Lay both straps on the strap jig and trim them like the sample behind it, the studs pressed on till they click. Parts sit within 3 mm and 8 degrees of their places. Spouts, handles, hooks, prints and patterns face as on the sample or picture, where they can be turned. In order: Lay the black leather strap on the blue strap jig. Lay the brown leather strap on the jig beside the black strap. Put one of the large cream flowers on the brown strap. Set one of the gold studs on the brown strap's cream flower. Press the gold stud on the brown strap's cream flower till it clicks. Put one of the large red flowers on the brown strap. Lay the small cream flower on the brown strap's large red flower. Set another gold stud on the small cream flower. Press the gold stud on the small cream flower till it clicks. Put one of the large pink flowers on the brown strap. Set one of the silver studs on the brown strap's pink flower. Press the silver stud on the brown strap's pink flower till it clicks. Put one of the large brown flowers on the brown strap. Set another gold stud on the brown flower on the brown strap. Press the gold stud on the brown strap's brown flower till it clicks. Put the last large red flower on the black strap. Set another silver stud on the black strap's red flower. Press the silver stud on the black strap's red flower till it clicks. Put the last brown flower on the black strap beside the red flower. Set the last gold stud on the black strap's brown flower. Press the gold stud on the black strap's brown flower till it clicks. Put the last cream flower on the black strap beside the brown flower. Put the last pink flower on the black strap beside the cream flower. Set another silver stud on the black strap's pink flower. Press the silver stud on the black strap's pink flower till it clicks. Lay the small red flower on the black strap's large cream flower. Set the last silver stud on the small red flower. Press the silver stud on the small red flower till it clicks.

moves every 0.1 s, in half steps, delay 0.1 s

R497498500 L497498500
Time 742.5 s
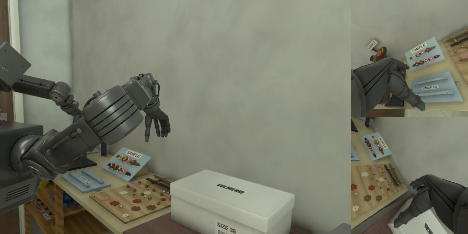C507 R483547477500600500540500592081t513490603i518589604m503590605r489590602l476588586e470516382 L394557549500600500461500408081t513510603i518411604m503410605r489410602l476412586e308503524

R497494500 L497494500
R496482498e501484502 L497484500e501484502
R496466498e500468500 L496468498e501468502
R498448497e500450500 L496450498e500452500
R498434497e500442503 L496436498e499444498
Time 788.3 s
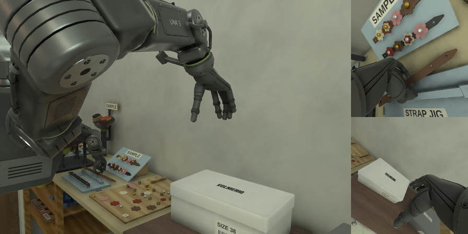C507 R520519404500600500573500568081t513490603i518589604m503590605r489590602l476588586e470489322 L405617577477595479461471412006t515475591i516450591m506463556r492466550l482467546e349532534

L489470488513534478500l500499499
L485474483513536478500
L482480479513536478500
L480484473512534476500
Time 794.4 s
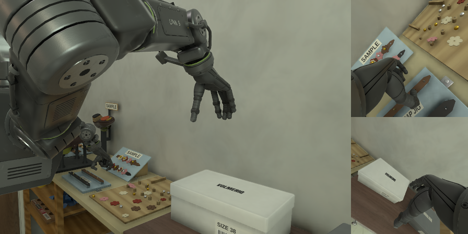C507 R520519404500600500573500568081t513490603i518589604m503590605r489590602l476588586e470489322 L417607556484598486420479444028t513488591i513433591m505463562r492466556l482467550e338528531

L601502404510534483500e559510516
L601506404510534483500e566516516
L596516408509532481500e569524514
L591530414509532481500e570530511
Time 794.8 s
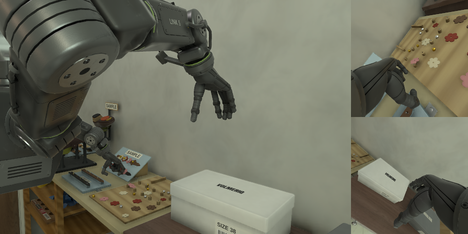C507 R520519404500600500573500568081t513490603i518589604m503590605r489590602l476588586e470489322 L434607541491599495409490459028t513488591i513433591m505463562r492466556l482467550e347529533

L572538430508528484500
L552538449506522488500
L529530469504514492500
L513518483
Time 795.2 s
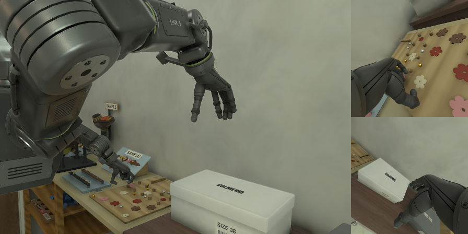C507 R521519404500600500573500568081t513490603i518589604m503590605r489590602l476588586e470489322 L445612531498600499404498472028t513488591i513433591m505463562r492466556l482467550e357533535

L502508493500504497500
hold
hold
hold
L497518500
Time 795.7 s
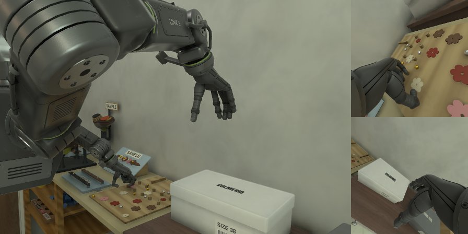C507 R520519404500600500573500568081t513490603i518589604m503590605r489590602l476588586e470489322 L447615529500600500403500475028t513488591i513433591m505463562r492466556l482467550e359535535

L498534501
L498542501
L500538500
hold
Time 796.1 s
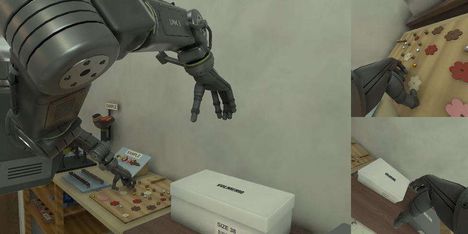C507 R520519404500600500573500568081t513490603i518589604m503590605r489590602l476588586e470489322 L447619530500600500403500476028t513488591i513433591m505463562r492466556l482467550e360538534

L499512498
hold
hold
hold
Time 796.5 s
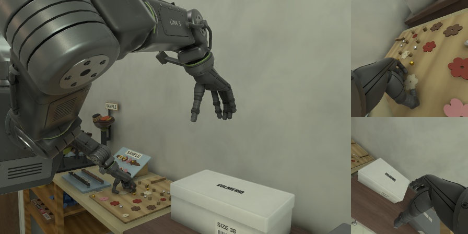C507 R520519404500600500573500568081t513490603i518589604m503590605r489590602l476588586e470489322 L447622530500600500403500475028t513488591i513433591m505463562r492466556l482467550e361540534

Lt501498500i500502500
Lt501495500i500505500
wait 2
Li500504501
hold
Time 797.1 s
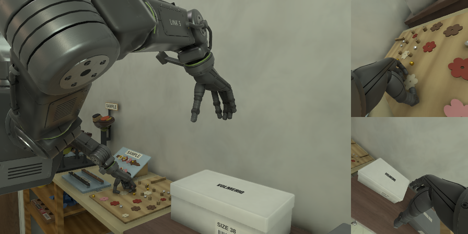C507 R521519404500600500573500568081t513490603i518589604m503590605r489590602l476588586e470489322 L447622530500600500403500475022t513484591i513436591m505463562r492466556l482467550e361540534

Lt500503500i500501500
Lt500499499i501504499m500500499r500500499l501500499
Lt500497499i501506498m500500497r500500497l501500498
hold
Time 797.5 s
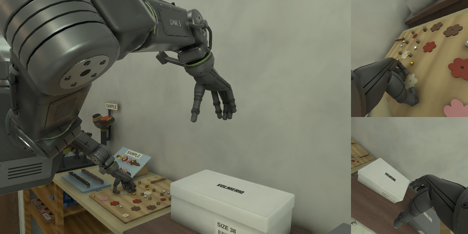C507 R520519404500600500573500568081t513490603i518589604m503590605r489590602l476588586e470489322 L447622530500600500403500475022t513485590i514437591m505463562r492466555l482467550e361540534

L497500500t500497500m500500497l501500498
Lt500496500i500504500m500500497r500500498l500500498
L497498500r500500498
L497492500t501496499i501504500m500500497r500500498l500500498
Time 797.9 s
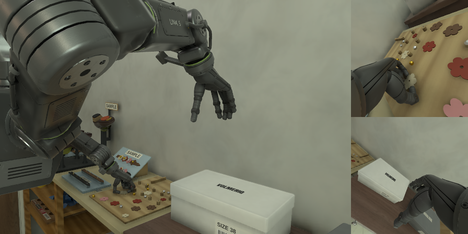C507 R520519404500600500573500568081t513490603i518589604m503590605r489590602l476588586e470489322 L447622530500600500403500475018t513482590i514441590m506463558r492466553l483467547e361540534

L497482500r500500498
L498462501m500499498l500499498
L494442505500498500500t500499500m500499500r499499499l500499499
L474426522500494500500i500501500m500500502r499499500l500499501
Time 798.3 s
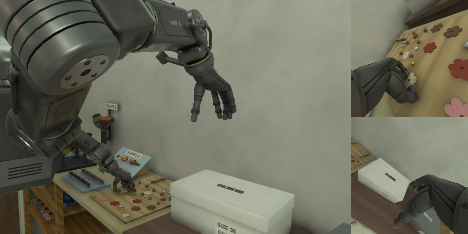C507 R520519404500600500573500568081t513490603i518589604m503590605r489590602l476588586e470489322 L447621530500600500403500475015t514480590i515443591m506463555r492466550l482467546e360538534

L449422542500488500500m500501503r500500501l500500502e439450498
L424440568500482500500t500501500m500501503r500500502e419458490
L407466583500478500500m500500503r500500502l500501502e414470484
L397486593500476500500i499500500r500500502e412482478
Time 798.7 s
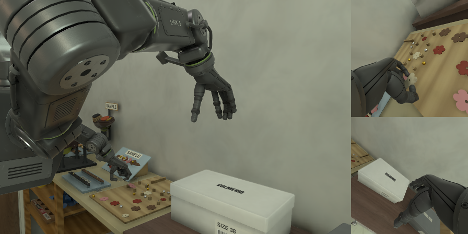C507 R521519404500600500573500568081t513490603i518589604m503590605r489590602l476588586e470489322 L441608535500600500405500470015t514480590i515442591m506464558r492466551l482466546e351531534

L394496595500476500500m500500502r500500502l500501502e421484476
L393498598500476500500
L394500595500476500500i500501500
L393500598500474500500m500500501r500500501
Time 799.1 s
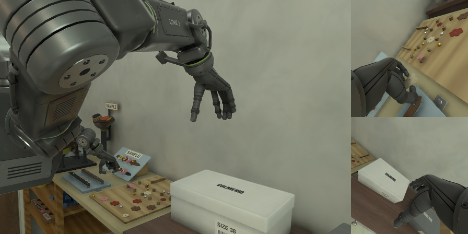C507 R520519404500600500573500568081t513490603i518589604m503590605r489590602l476588586e470489322 L424607551500600500409500458016t514481590i514442592m506463560r492466553l482467548e337528530

L392500596500474500500
L393498598501474502500
L393500598501476502500
L395504594503476500500
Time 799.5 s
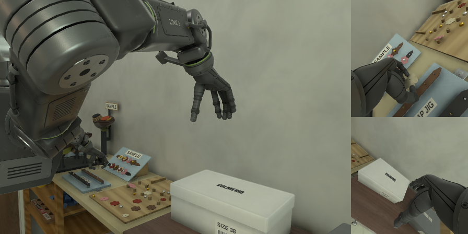C507 R520519404500600500573500568081t513490603i518589604m503590605r489590602l476588586e470489322 L407607566500600500416500445016t514481590i514442592m505464561r492466554l482467549e328528526

L402508586503476500500
L420510571502480499500
L442510552500486500500
L465506530
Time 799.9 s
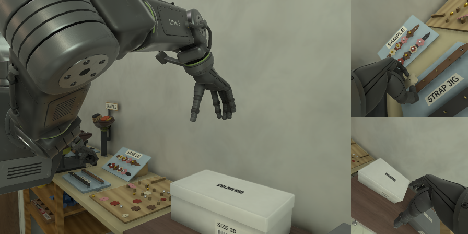C507 R520519404500600500573500568081t513490603i518589604m503590605r489590602l476588586e470489322 L393608579500600500423500436016t514481590i514442592m505463561r492466554l482467549e324528524

L483504515501496502500
hold
hold
L499498498
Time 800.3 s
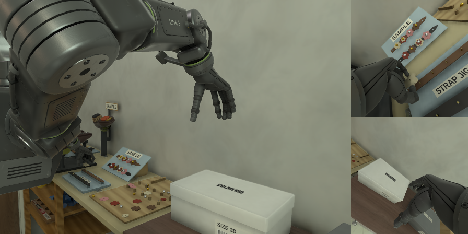C507 R520519404500600500573500568081t513490603i518589604m503590605r489590602l476588586e470489322 L387609585500600500426500433016t514481590i514442592m505463561r492466554l482467549e325528524

hold
L501504494498500497500
L502516489491502491500
L504526485486502488500
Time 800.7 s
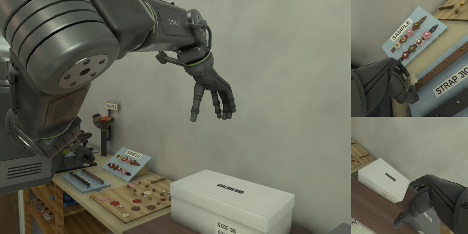C507 R520519404500600500573500568081t513490603i518589604m503590605r489590602l476588586e470489322 L387609585500600500426500432016t514481590i514442592m505463561r492466554l482467549e325528524

L503532483482502486500
L503528488486502488500
L502520493491502491500
L503512500
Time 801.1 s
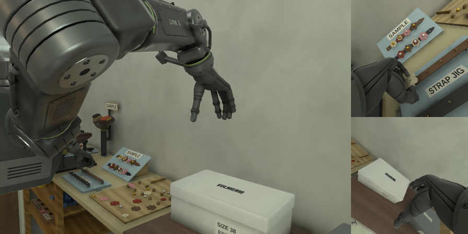C507 R520519404500600500573500568081t513490603i518589604m503590605r489590602l476588586e470489322 L388614582507599492425500433016t514481590i514442592m505463561r492466554l482467549e326530525

L501508502
L500506503
L500506500
L499506498
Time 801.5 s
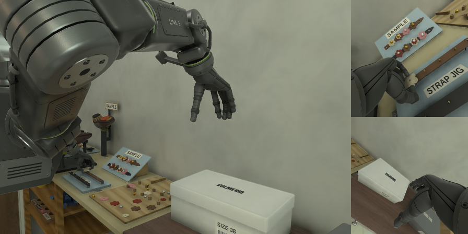C507 R520519404500600500573500568081t513490603i518589604m503590605r489590602l476588586e470489322 L389616583509599490425500434016t514481590i514442592m505463561r492466554l482467549e328531525

L499504498
hold
hold
hold
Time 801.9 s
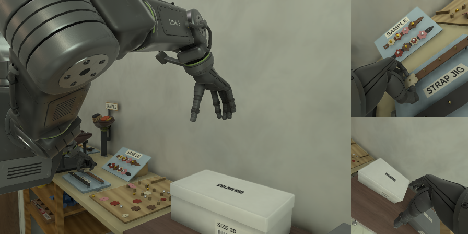C507 R520519404500600500573500568081t513490603i518589604m503590605r489590602l476588586e470489322 L389617583509599490425500434016t514481590i514442592m505463561r492466554l482467549e328531526

Li500501500
Li500501500
L499498498t500501500i500499500
Lt500502500i500498500
Lt500503500i500497500
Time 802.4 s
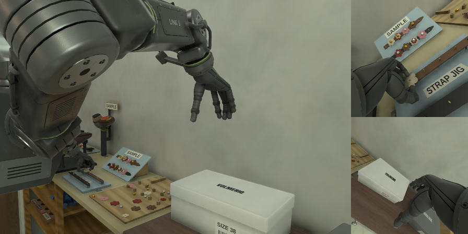C507 R520519404500600500573500568081t513490603i518589604m503590605r489590602l476588586e470489322 L389617583509599490425500434016t514481590i514441592m505463561r492466554l482467549e328531526

Lt500504500i500497500
Lt499505500i499494499
Lt499503500m500500501r500500501l500500501
Li499497500
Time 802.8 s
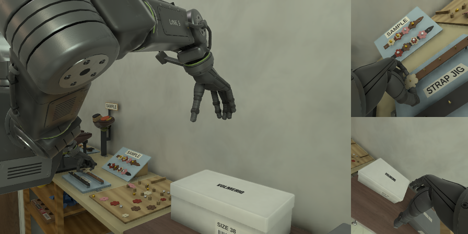C507 R520519404500600500573500568081t513490603i518589604m503590605r489590602l476588586e470489322 L389617583509599490425500434023t514486590i514437592m505463561r492466554l482467549e328531526

Li500499500
L499488498
L499470498
L507452482
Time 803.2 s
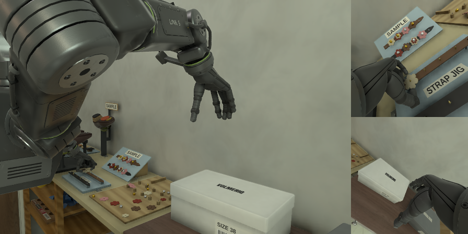C507 R520519404500600500573500568081t513490603i518589604m503590605r489590602l476588586e470489322 L389617583509599490425500434026t513487590i513434591m505464562r492466555l482467550e328531526

L520440453501500502500
L535448420502500503500
L547466391505498504500
L557484374505498504500
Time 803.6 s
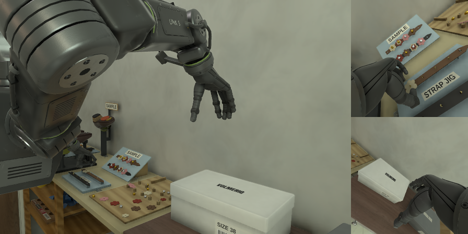C507 R520519404500600500573500568081t513490603i518589604m503590605r489590602l476588586e470489322 L390610579508599490425500434026t513487590i513434591m505464562r492466555l482467550e323528522

L561492366505498504500
L562496365505500504500
L561496364507500502500
L561498364507500502500
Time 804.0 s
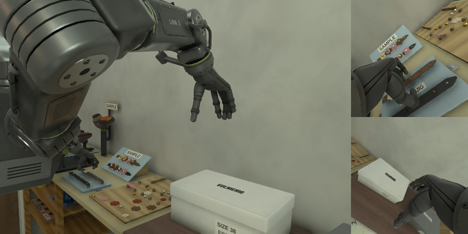C507 R520519404500600500573500568081t513490603i518589604m503590605r489590602l476588586e470489322 L400607557505600493426499433026t513487590i513434591m505464562r492466555l482467550e319528520

L561500364507498502500e542506531
L561510366505498504500e565508542
L558522373505498504500
L550532392505500504500
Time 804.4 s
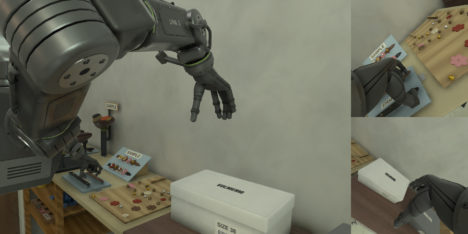C507 R520519404500600500573500568081t513490603i518589604m503590605r489590602l476588586e470489322 L410608535502600497426500433026t513487590i513434591m505464562r492466555l482467550e325529524

L536536417504500502500
L521532447
L509520471
L502508489500500500500
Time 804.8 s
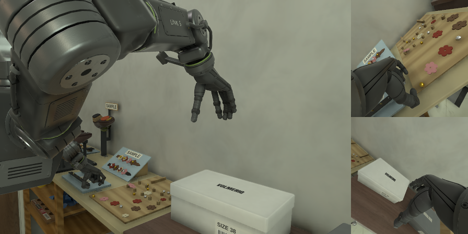C507 R521519404500600500573500568081t513490603i518589604m503590605r489590602l476588586e470489322 L417613520500600500426500433026t513487590i513434591m505464562r492466555l482467550e338533530

hold
hold
hold
L499518498t501495500i501505500l501500500
L499534498t501490500
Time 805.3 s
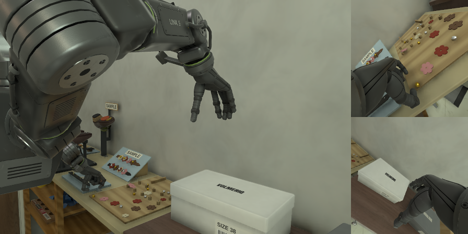C507 R520519404500600500573500568081t513490603i518589604m503590605r489590602l476588586e470489322 L418614519500600500426500433026t513487590i513434591m505464562r492466555l482467550e339534530

L499542498t501491500
L499538498t500497500i500505500
L497526500t500502500i500505500
Lt500502500
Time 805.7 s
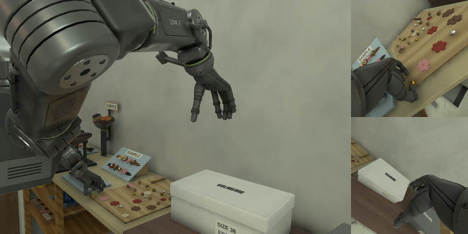C507 R520519404500600500573500568081t513490603i518589604m503590605r489590602l476588586e470489322 L418620519500600500426500433015t514479590i514439591m505464562r492466555l482467550e341537531

Lt500499500
Lt500499500
Lt501496499i501505499m500500499
Lt500499500i500501500m500500501
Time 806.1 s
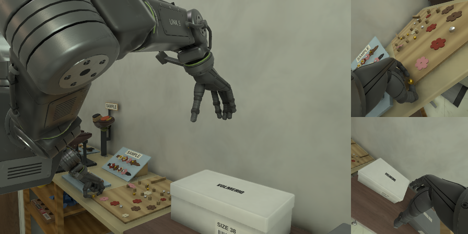C507 R520519404500600500573500568081t513490603i518589604m503590605r489590602l476588586e470489322 L418622519500600500426500433013t514479590i514444591m505464562r492466555l482467550e342537531

Lt501496500i501505500
Lt500496501i500504501m500500501
Lt500496500
Lt500497500i500505500
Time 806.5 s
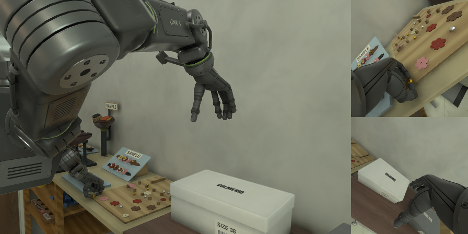C507 R520519404500600500573500568081t513490603i518589604m503590605r489590602l476588586e470489322 L418622519500600500426500433007t515475591i515449592m506464563r492466555l482467550e342537531

Lt500497500i501505500
Li501505500
Lt500501499i500501499
Lt500498498i500503497m500500498r500500499l500500499
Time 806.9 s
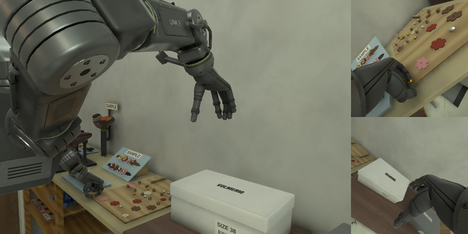C507 R520519404500600500573500568081t513490603i518589604m503590605r489590602l476588586e470489322 L418622519500600500426500433003t514473591i516452593m506464563r492466555l482467550e342537531

Lt501495497i501505496m500500497r500500497l500500498
Lt501494497
L499490498t501493497i501506497m500500497l501500498
L499474498t500496499i500505499m500500497r500500498l501499498e498484501
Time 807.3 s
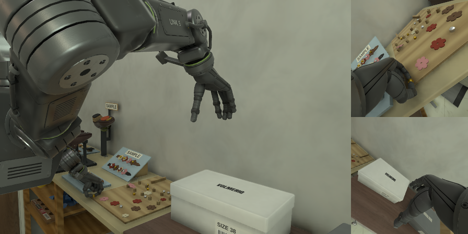C507 R520519404500600500573500568081t513490603i518589604m503590605r489590602l476588586e470489322 L418622519500600500426500433002t515473589i516453591m506464560r492466553l482467548e342537531

L495448506t500498500i500503499r500500498
L490422520m500500497r500500498l500500498
L477418544r500499498l500500499
L464436573t500497499l500499499
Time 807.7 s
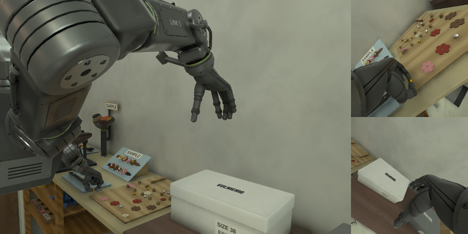C507 R521519404500600500573500568081t513490603i518589604m503590605r489590602l476588586e470489322 L417613521500600500426500433002t515473590i515453592m506463556r492466551l483467546e339534530

L452462600
L445482615
L442492621i501504498
L442496624t500496499
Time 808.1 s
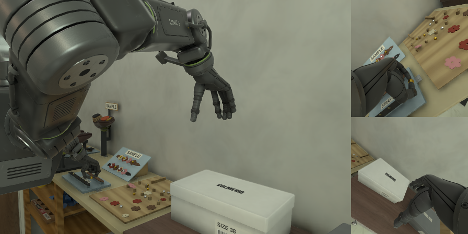C507 R520519404500600500573500568081t513490603i518589604m503590605r489590602l476588586e470489322 L410607536500600500426500433002t515473590i515453592m506463556r492465550l482466545e326529525

L440498625t500495498i501505497m500499499r499499499l500500499
L440498625m500499498r499499498
L441498622t500494498i501506497l500500498
L441500622l500499499
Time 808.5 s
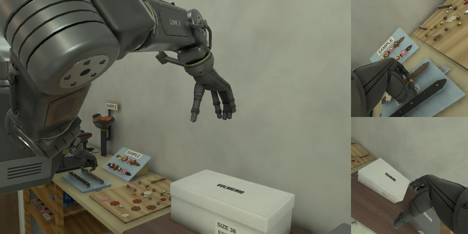C507 R520519404500600500573500568081t513490603i518589604m503590605r489590602l476588586e470489322 L400607556500600499426500433003t515473590i515453592m506463554r491464548l482466544e320528521

L444504620t501493497i502507496m500500499r500500499
L446512616
L452518600
L462520577
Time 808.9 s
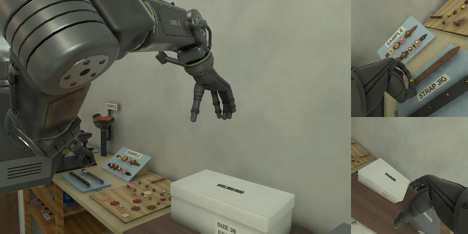C507 R520519404500600500573500568081t513490603i518589604m503590605r489590602l476588586e470489322 L392608576500600499426500433002t515472590i517453592m506462553r491464547l482465543e321528521

L475516548
L486510525
hold
Lt500495498i499506497
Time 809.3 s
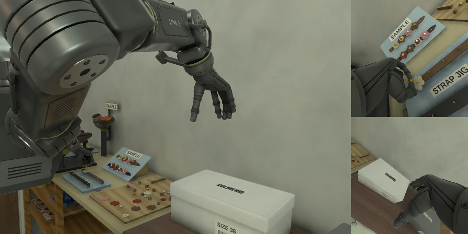C507 R520519404500600500573500568081t513490603i518589604m503590605r489590602l476588586e470489322 L388611584501600500426500433002t515472590i517453592m506462553r491464547l482465543e325529524

Lt500497499i499504498
Lm500500502r500500501l500501501
L500500497503500500500r500501502
L502504496510500500500l501501502
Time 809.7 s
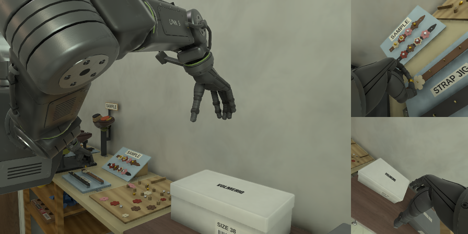C507 R520519404500600500573500568081t513490603i518589604m503590605r489590602l476588586e470489322 L387611584500600500426500433002t515473590i516453592m506463553r491464548l482465543e325529524

L504510492518500497500
L504516492519500496500
L506518491516500495500
L504516492
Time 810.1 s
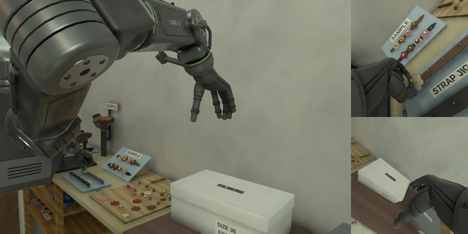C507 R520519404500600500573500568081t513490603i518589604m503590605r489590602l476588586e470489322 L388613584501600508426507433003t515473590i516453592m506462555r491465550l482466545e324529524

L504514495506500498500
L500508497
hold
Lm500501501
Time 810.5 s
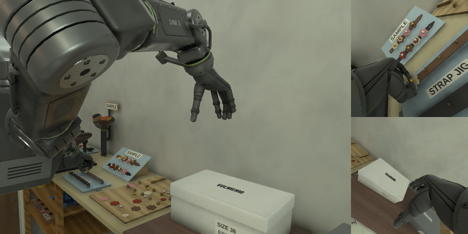C507 R520519404500600500573500568081t513490603i518589604m503590605r489590602l476588586e470489322 L389615583502599512426510433003t515473590i516453592m506462555r491465550l482466545e325530524

hold
hold
Lt500499500i500502499
Lt500499500i500501500m500499499
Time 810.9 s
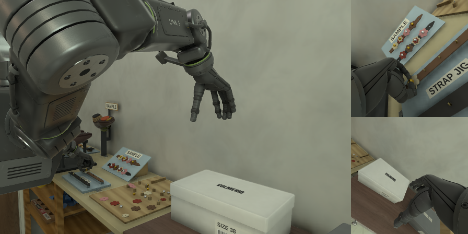C507 R520519404500600500573500568081t513490603i518589604m503590605r489590602l476588586e470489322 L389615583502599512426510433002t515473590i516453592m506463556r491465550l482466545e325530524

Lt500501500i500499500
Lt500502500i500498500
hold
hold
